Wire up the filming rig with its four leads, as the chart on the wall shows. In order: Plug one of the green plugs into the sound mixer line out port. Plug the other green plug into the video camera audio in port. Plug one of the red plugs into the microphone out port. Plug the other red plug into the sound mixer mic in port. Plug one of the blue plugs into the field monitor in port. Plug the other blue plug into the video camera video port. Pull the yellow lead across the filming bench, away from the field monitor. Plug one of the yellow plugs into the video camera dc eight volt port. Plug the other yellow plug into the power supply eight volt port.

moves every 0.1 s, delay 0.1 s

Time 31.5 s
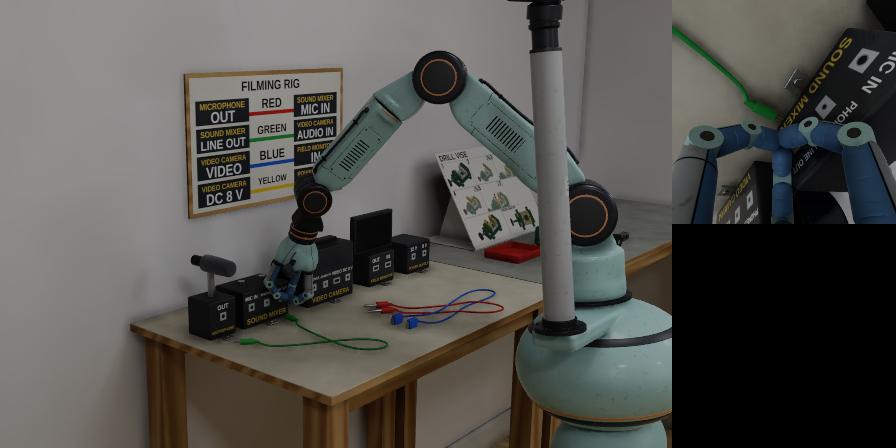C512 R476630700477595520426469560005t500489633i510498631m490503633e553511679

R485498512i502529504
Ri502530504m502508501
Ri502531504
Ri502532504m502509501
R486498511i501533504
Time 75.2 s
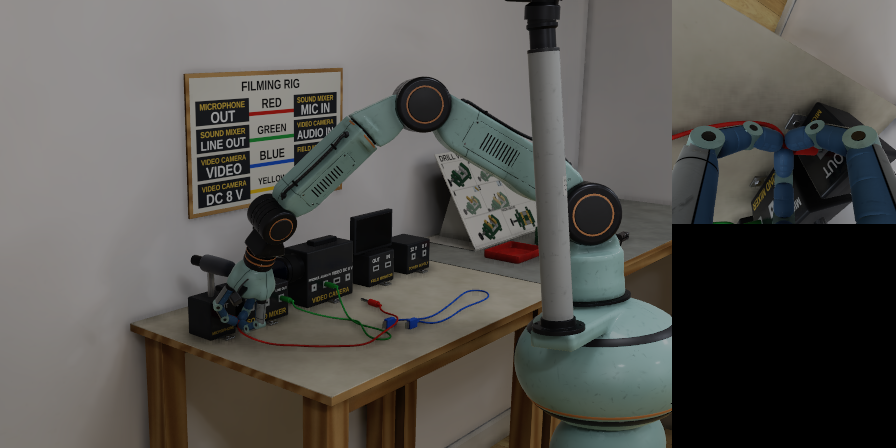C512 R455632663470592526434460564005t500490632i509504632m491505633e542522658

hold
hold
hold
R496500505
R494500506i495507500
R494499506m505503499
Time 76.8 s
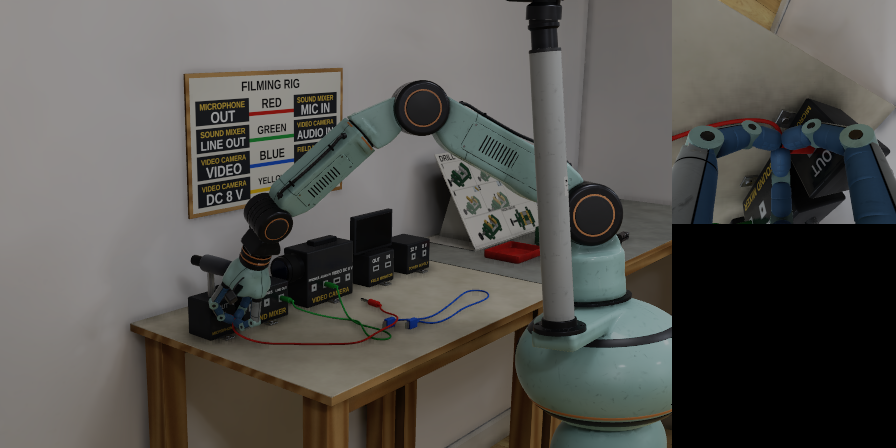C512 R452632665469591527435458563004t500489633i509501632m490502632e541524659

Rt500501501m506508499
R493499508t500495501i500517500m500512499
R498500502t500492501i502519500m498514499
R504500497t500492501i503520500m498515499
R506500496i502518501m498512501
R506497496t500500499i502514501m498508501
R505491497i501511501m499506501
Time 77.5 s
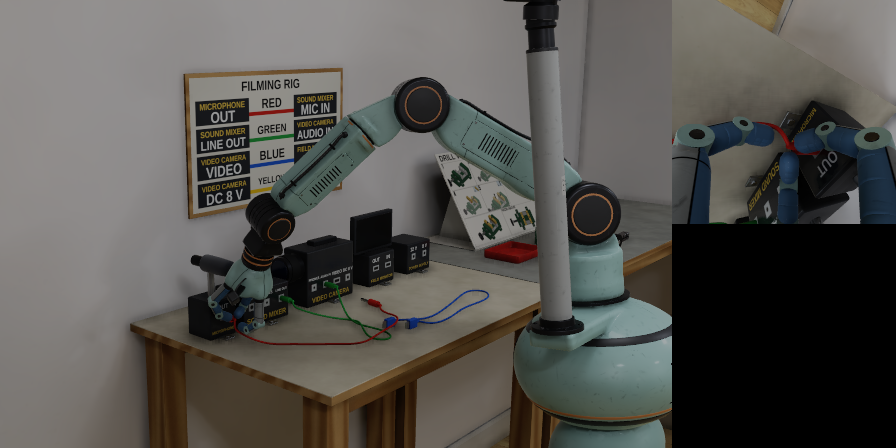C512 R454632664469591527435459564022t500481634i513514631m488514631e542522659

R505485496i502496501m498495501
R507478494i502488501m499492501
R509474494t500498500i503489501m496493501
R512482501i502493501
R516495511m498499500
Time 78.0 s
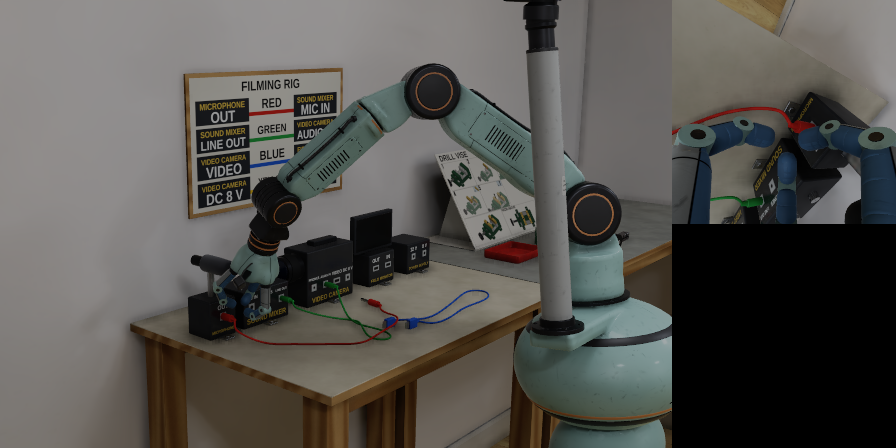C512 R457622661470592527435460564022t500482633i516513632m485511632e547515658

R527501524i501499500
R539503535
R545503540498500497500
R545504541495501494500
R544505541494502492500
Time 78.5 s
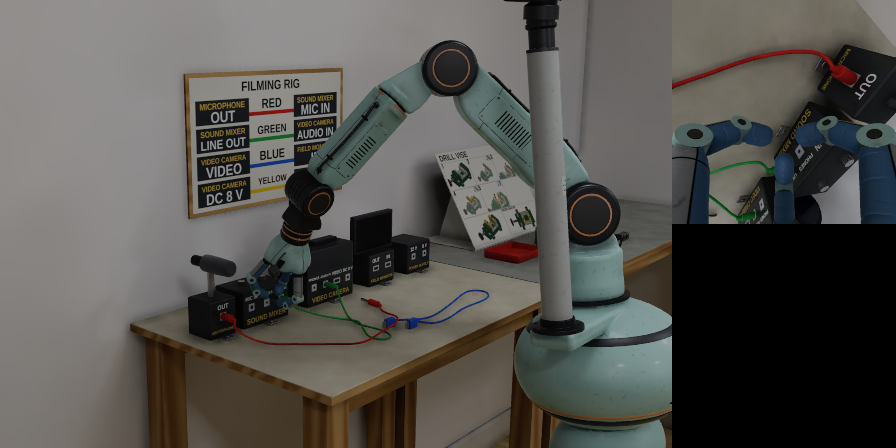C512 R474622675471592525434462565024t500480633i517510633m483510632e556505666

R544505541493503491500
R543504540492502490500
R544504541491502490500
R544505541491502490500
R544506541492502491500
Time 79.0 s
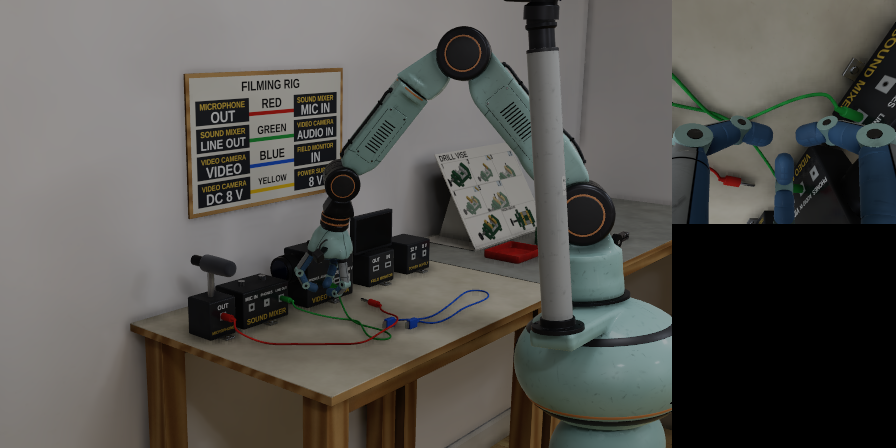C512 R499625697487598512432482571024t500480633i517510633m483510632e566499679

R544508540493502492500
R542510538494502493500
R535514532
R524517522
R515515513500500499500
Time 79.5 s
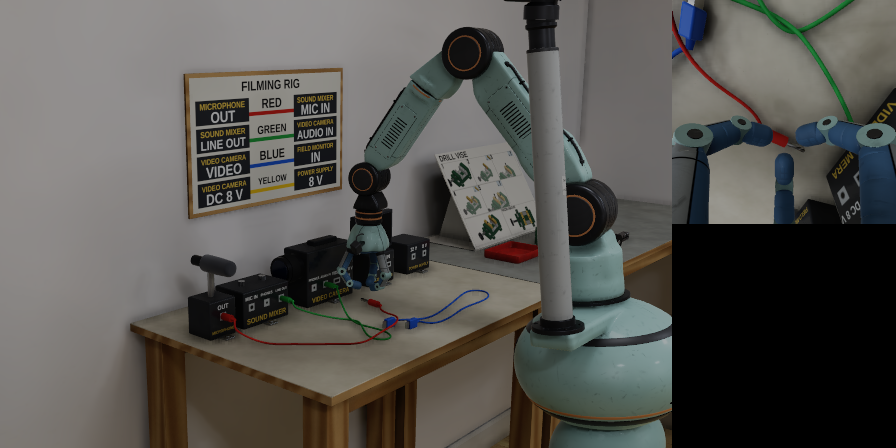C512 R522630718499600500434499575024t500480633i517510633m483510632e571499692

R507511507
R503506503
hold
hold
hold
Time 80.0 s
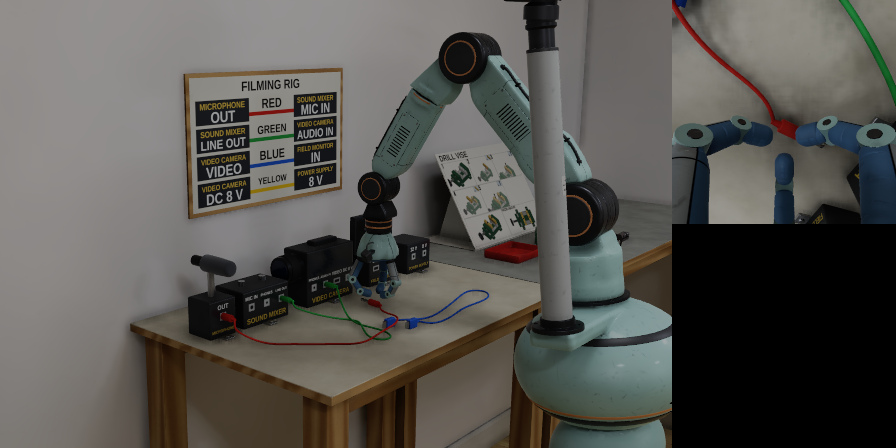C512 R526635722500600500434500575024t500480633i517510633m483510632e570502695

R504503494500499500500
R507507489
R505510492
R502513497
R500511500
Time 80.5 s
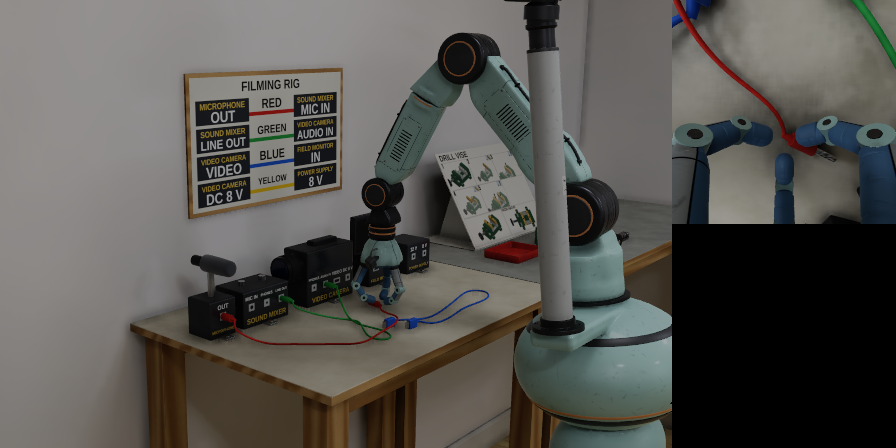C512 R528638719500600500433500574024t500480633i517510633m483510632e570502695

R500507501
R500504500
R500503500
R500501500
hold
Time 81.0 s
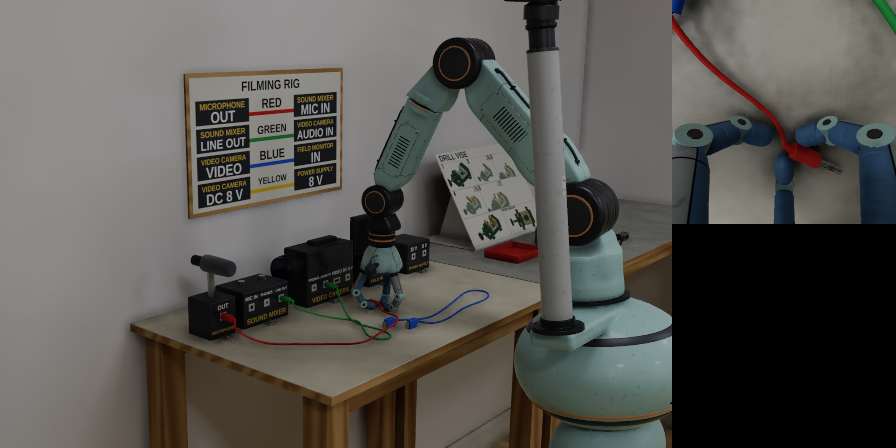C512 R529642719500600500433500574024t500480633i517510633m483510632e568504696

Rt500505500i496497500m504497500
hold
Rt500505500i496497500m504497500
Rt500504500i495498500m504498500
Rt500504500i500501500m500501500
Rt500500499i497499498m503499498
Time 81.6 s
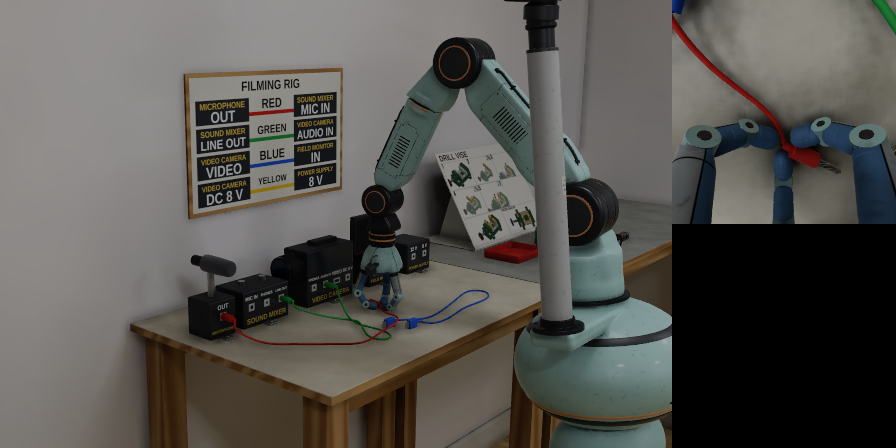C512 R528641719500600500433500574013t500487633i514507633m486507633e568504696

Rt500504496i491495494m510495494
Rt500508494i486492490m514492490
Rt500508495i485493490m515493490
Rt500506497
Ri489495493m510496494
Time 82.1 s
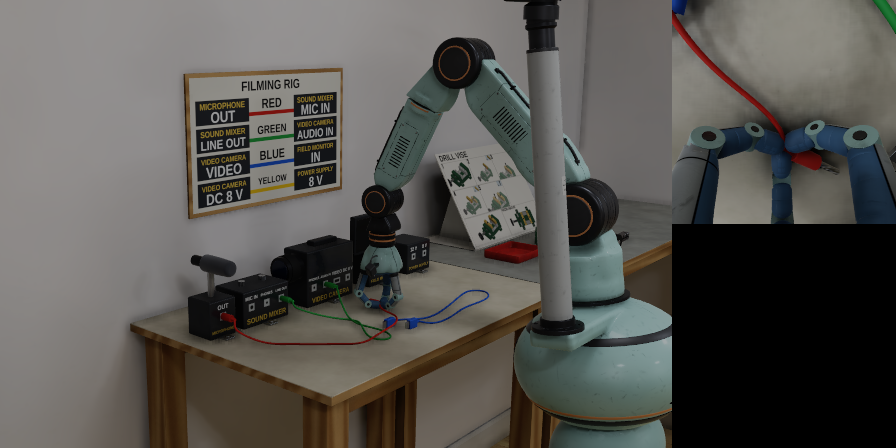C512 R529642719500600500433500574002t500492629i509504630m492502629e568504696

R500497500m511497494
R500494500t500506497i489494493
R500491500
R500489500t500505497i490495493m510497494
R500486500t500504498i491495495m509498496
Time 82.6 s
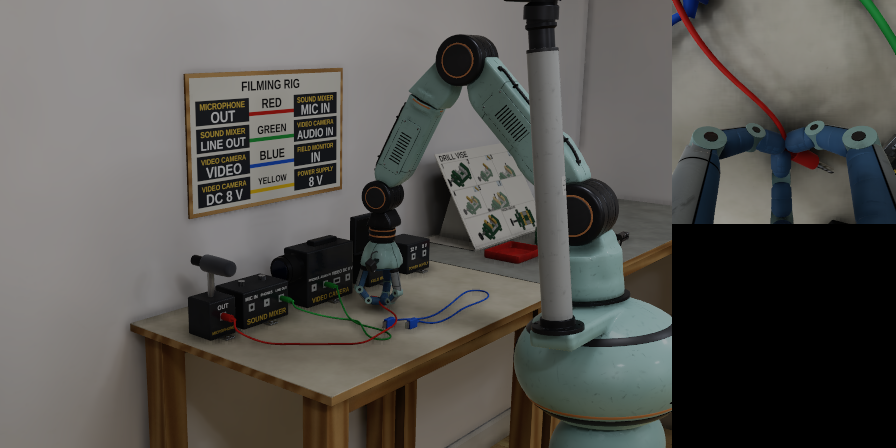C512 R529639719500600500433500574001t500493630i509505631m492502630e569503696

R500484500t500503499i492496496m507499497
R500490500t500502499i493497497m506500498
Rt500502499i495497497m505500498
Rt500501500i496498498m504501499
Rt500499501i499500500m501503501
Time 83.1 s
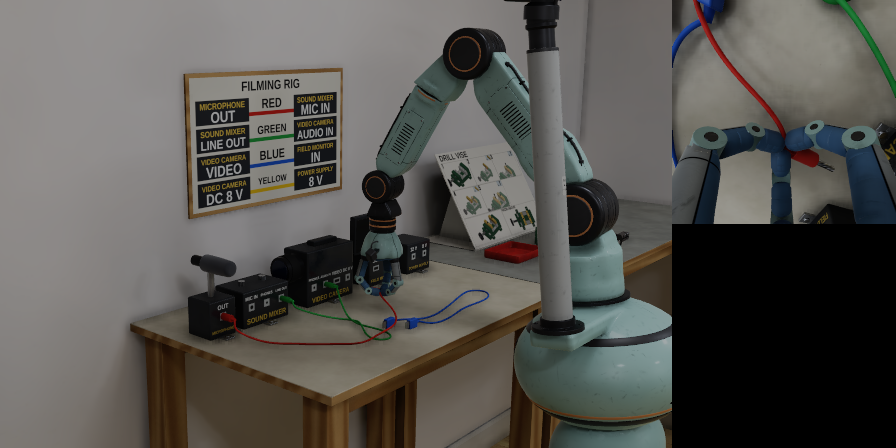C512 R529634719500600500433500574002t500492632i509505632m491502631e572499694

hold
Rm502502500
hold
hold
R498496497
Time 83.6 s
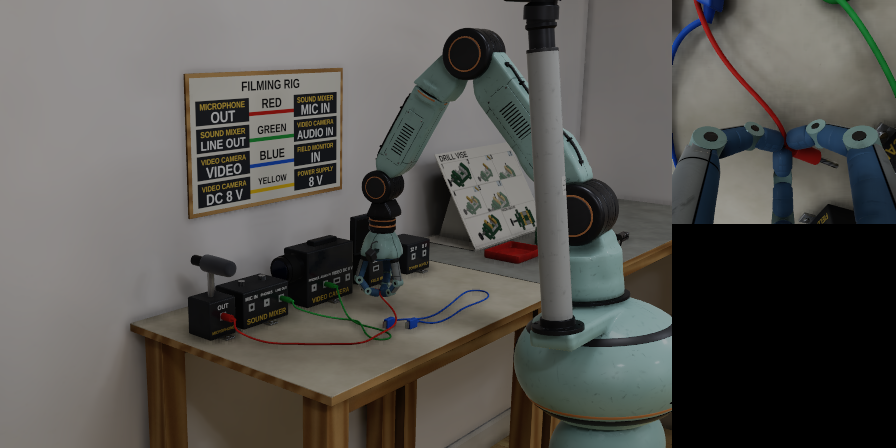C512 R529634719500600500433500574004t500491633i510505634m491504633e572500694

R494491494501499500500
R485484485502498501500
R475477474502496502500
R469479467502495503500
R465485463503494503500
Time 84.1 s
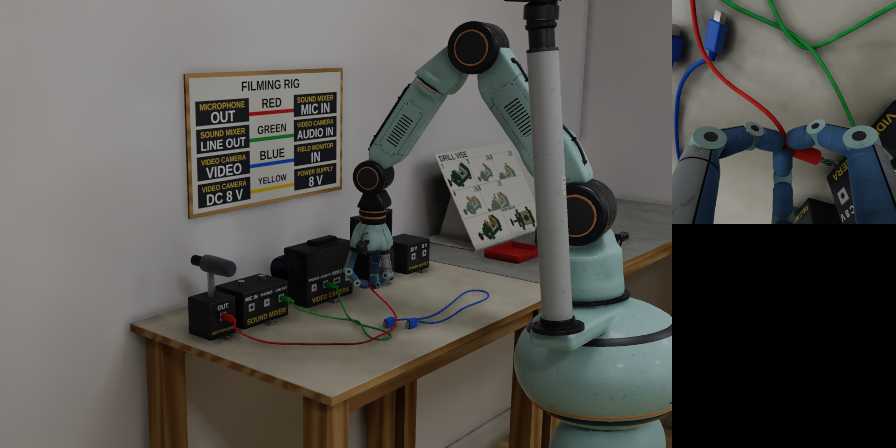C512 R520626710498600503430497571004t500491633i510505634m491504633e573497688

R463492462503494503500
R463498462503494503500
R463501462503494504500
R464502462503494504500
R464502462503494504500
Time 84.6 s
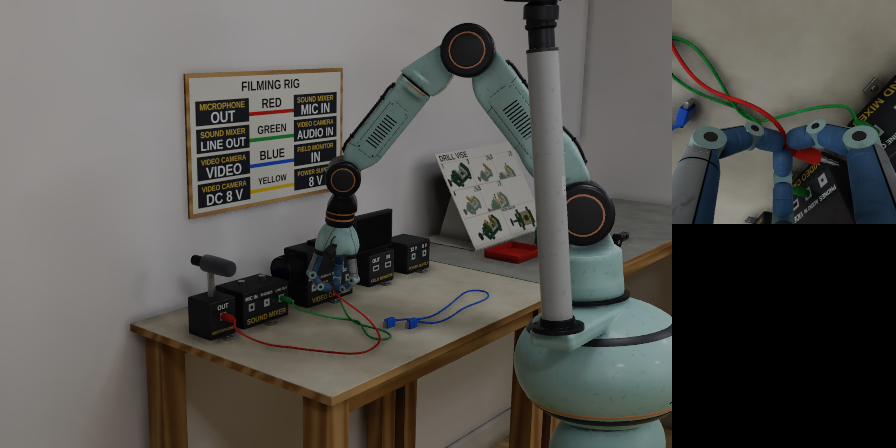C512 R500623689492599509422488562004t500491633i510505634m491504633e567498677

R463502462503494503500
R462504464502495503500
R461508467501496503500
R464512475501498502500
R471516487
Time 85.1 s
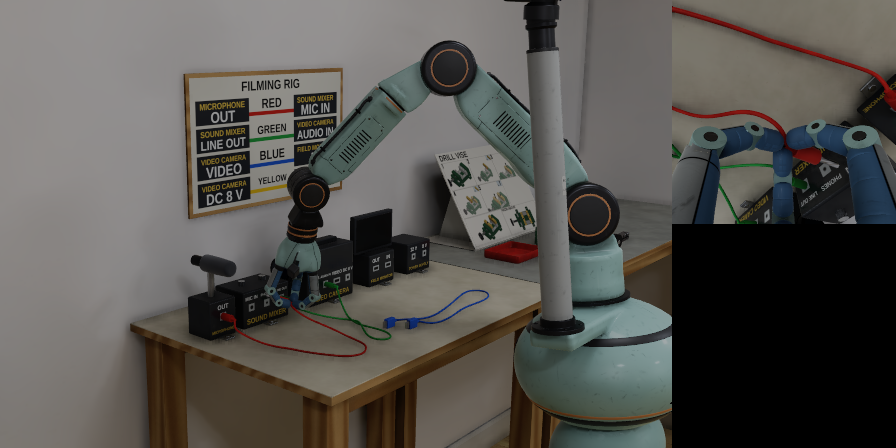C512 R479626670486598512418481554004t500491633i510505634m491504633e555506668

R479516497
R489512503
R495507503
hold
hold
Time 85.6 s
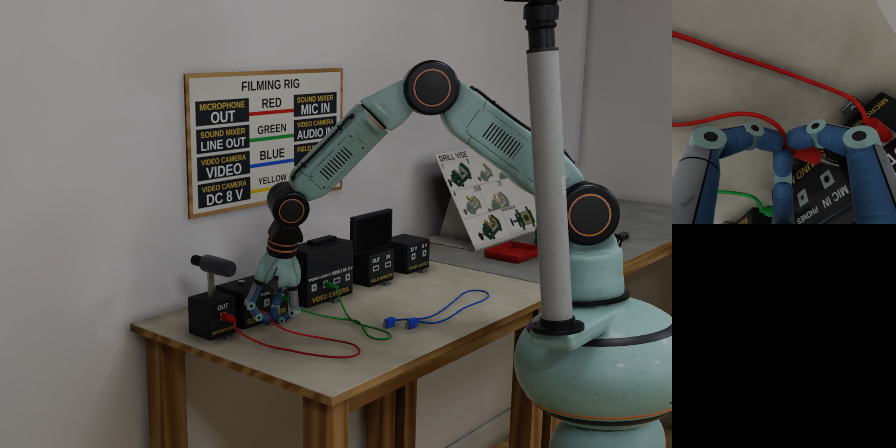C512 R471632668486598513418481554004t500491633i510505634m491504633e547515666

R501500501
R502500503
R503500505499502499500
R504500508498504499500
R504500510497505499500
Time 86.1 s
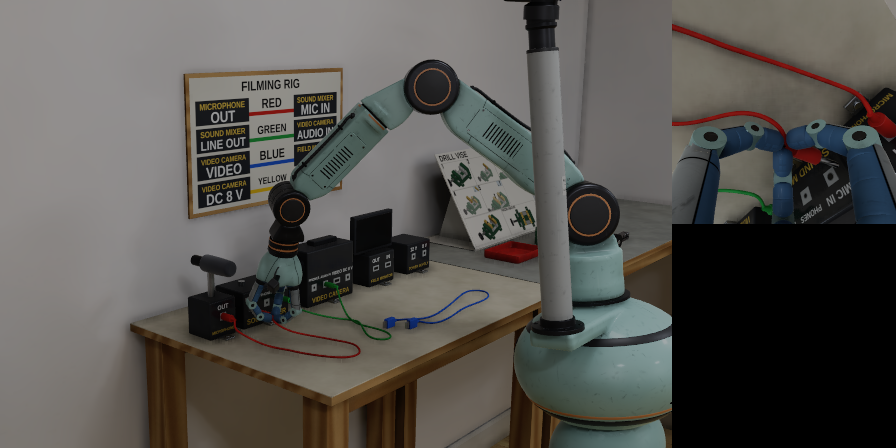C512 R472632670486598512419482556004t500491633i510505634m491504633e547515666

R504500509498504499500
R503500506499502499500
hold
hold
hold
R499501502
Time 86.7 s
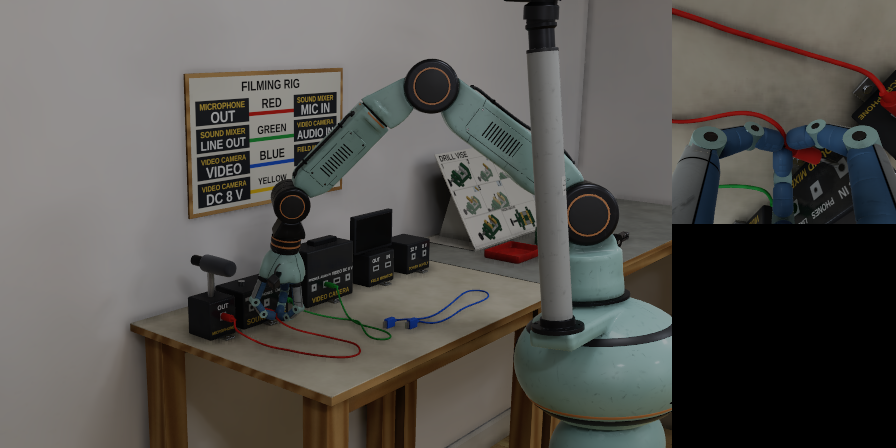C512 R473632673488599510421485560004t500491633i510505634m491504633e548514669

R497502504
R497501504
R497500503
R497500502
R497500502
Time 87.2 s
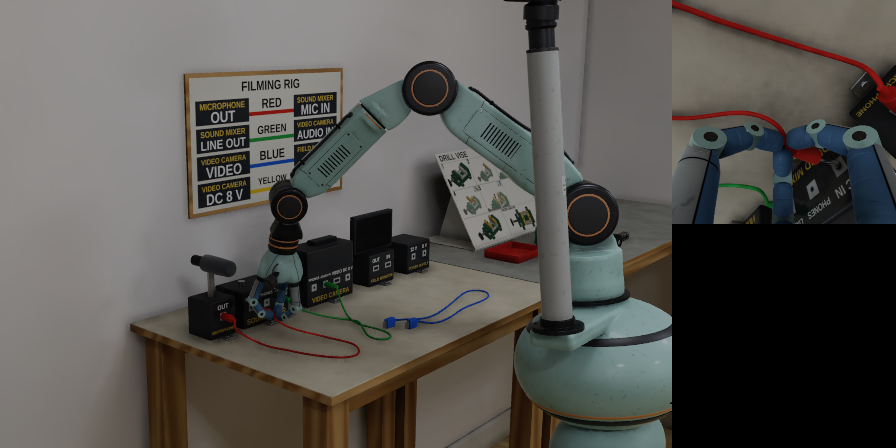C512 R472633675488599510421485560004t500491633i510505634m491504633e547515670

R497500502
R497500503
R496499503
R496499503
R497499502
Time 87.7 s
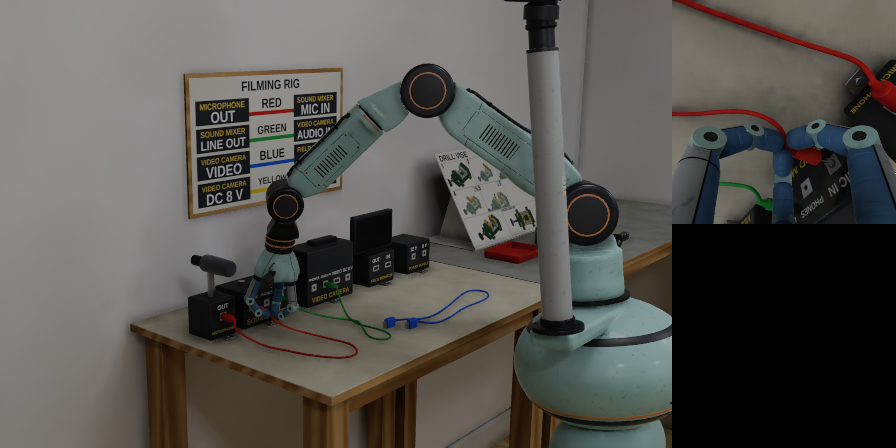C512 R470632676488599510421485560004t500491633i510505634m491504633e546516670

hold
hold
hold
R500501501502500502500
R500501501505501505500
R499500500505501506500
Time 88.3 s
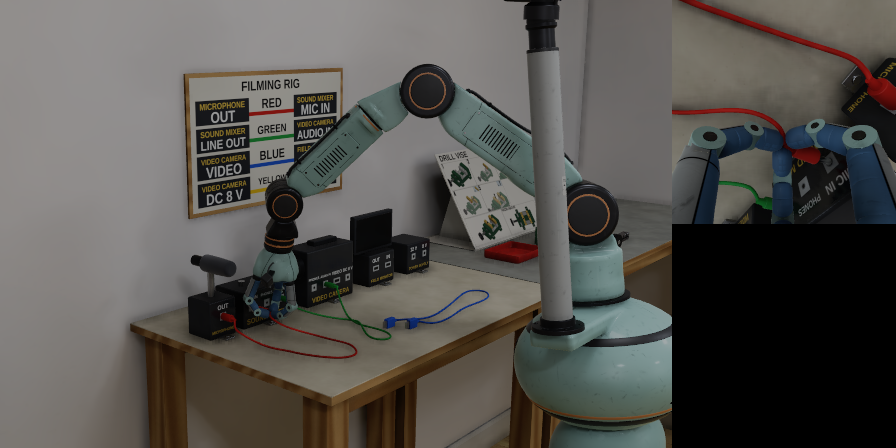C512 R470632677487599511422483560004t500491633i510505634m491503632e546516670

R499499500505501506500
R499500500505501506500
R499500500505500506500
R498500501
R496500503
